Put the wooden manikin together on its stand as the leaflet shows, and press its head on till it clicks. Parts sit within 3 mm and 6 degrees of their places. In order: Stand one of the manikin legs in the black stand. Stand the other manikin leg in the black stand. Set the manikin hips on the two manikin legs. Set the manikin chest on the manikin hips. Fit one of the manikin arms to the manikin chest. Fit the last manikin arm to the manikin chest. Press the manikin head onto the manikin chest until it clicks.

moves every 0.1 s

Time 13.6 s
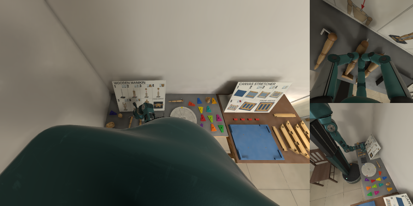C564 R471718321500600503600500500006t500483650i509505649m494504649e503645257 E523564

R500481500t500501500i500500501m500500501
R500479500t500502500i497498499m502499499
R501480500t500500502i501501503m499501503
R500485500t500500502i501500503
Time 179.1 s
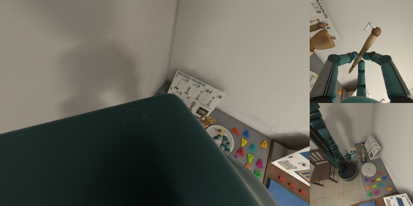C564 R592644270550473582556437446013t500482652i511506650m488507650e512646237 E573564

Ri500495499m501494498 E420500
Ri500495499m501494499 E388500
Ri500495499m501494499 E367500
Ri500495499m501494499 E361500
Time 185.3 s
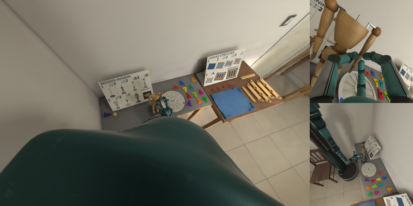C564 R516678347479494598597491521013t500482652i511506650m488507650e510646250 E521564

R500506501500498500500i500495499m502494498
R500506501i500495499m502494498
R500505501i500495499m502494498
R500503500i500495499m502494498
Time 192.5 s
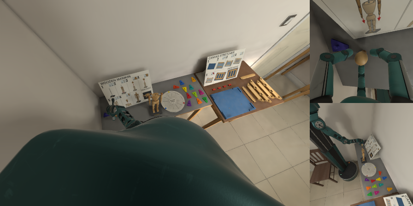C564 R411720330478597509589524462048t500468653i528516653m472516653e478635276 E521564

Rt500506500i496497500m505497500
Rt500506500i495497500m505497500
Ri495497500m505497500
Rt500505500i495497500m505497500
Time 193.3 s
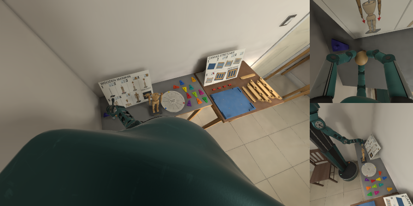C564 R411720330478597509589524462031t500476653i520512653m479512653e478635276 E521564

Rt500522489i475485484m527484483
R500499500t500517492i480488489m522487488
R500495500i480489489m521488488
R500491500
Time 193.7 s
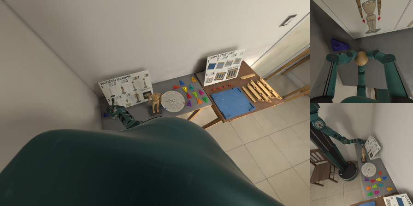C564 R411719330478597509589524462028t500478652i519511652m480511652e478636275 E521564

R500484500
R500480500
R501479499
R500481500
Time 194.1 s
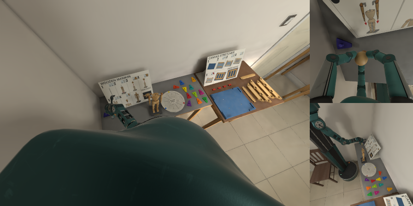C564 R411712330478597510589524462028t500478652i519511652m480511652e481638272 E521564

R500486500
R500490500
hold
R500498500
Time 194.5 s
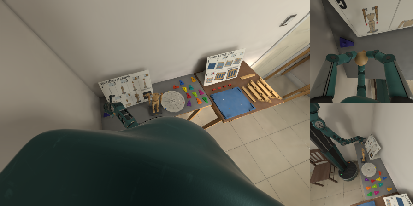C564 R411707330478597510589524462028t500478652i519511652m480511652e482639270 E521564

hold
hold
R507489506500501500500
R515476511500503501500
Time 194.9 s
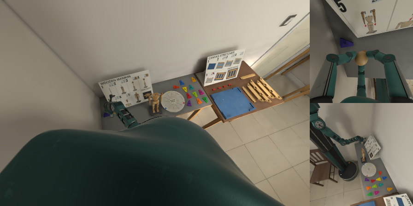C564 R412704332478597510589524461028t500478652i519511652m480511652e483639270 E521564

R524465515499505501500
R531459516499506500500t500519491i478487487m523486486
R537454518498507500500t500521489i475486485m526485484
R540452519497507501500t500523487i472484482m528483481
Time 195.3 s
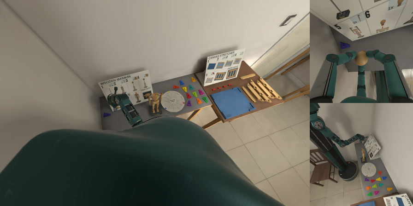C564 R425687338477597510585525453028t500478652i519511652m481511652e489641269 E521564

R540451519497506503500
R540449519497504505500t500523488
R541449516497502505500m528483482
R543451513498501504500
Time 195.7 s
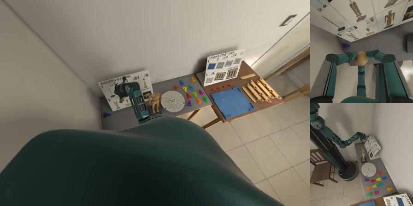C564 R442666345471595508580529447027t500478652i519511652m481511652e494640273 E521564

R547453508499500503500
R550455504500499502500
R554461502501500500500
R558468501502503498500
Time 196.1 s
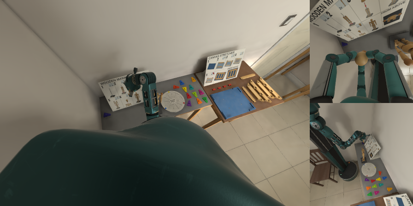C564 R463649347469595510579531447027t500478652i519511652m481511652e501639278 E521564

R561477501502506497500
R563484501501509496500
R561488499501510495500
R556491497501510495500
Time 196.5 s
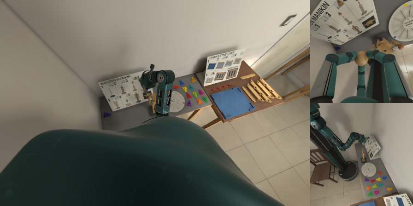C564 R489642346476596516573529438027t500478652i519511652m481511652e509638280 E521564

R548494496501509496500
R539497495500508496500
R523505497500505497500
R509512499t500520490i475486484m526485484
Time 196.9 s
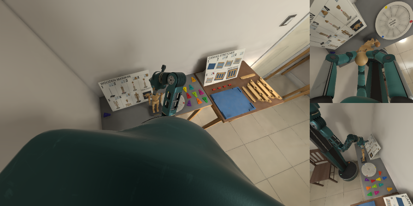C564 R502643345481596518568526432027t500478652i519511652m481511652e514639278 E521564

R501511500t500516493i480489489m520488489
R500506500i480489489m520488489
Ri480489489m520488489
Ri480489489m520488489
hold
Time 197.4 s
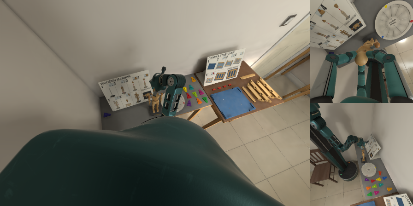C564 R502645345481597518568526432028t500478652i519511652m480511652e514640276 E521564

hold
R500502500
R500504501
R500505500
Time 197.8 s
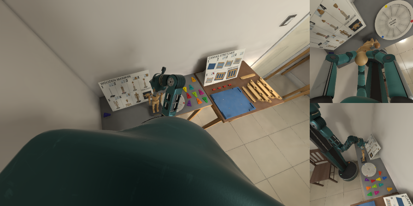C564 R503646345481597518568526432028t500478652i519511652m480511652e514640276 E521564

R500503500
hold
hold
R500500500
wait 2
R500501500500501500500
R500502499
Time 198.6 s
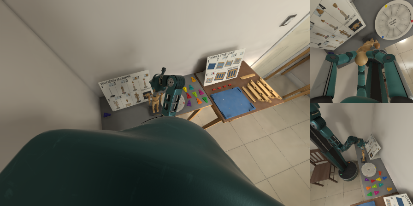C564 R503647345481597518568526431028t500478652i519511652m480511652e513640275 E521564

R499502499
R500502500
R500503500
R500504500
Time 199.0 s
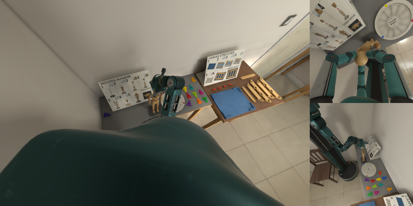C564 R502648345481597518568526431028t500478652i519511652m481511652e513640274 E521564

hold
R500502500500500499500t500518492i479489488m521486488
Rt500520490i476487486m524485486
R500502500500500500500t500522488i473486483m527483483
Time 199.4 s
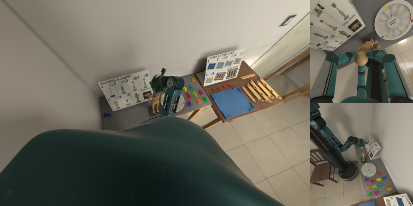C564 R502648345482597519568526431028t500478652i519511652m481511652e513641274 E521564

Rt500523488i472485482m528483482
Ri472485482m528483482
Ri472485482m528483482
R500503500
R500505500
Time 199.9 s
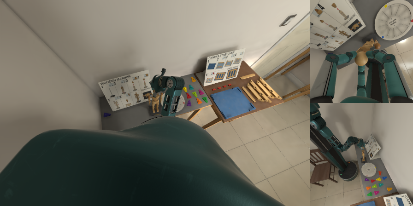C564 R502649345482596519568526431027t500478652i519511652m481511652e513641274 E521564

R500507500
R500509500
R500509500
R500510500
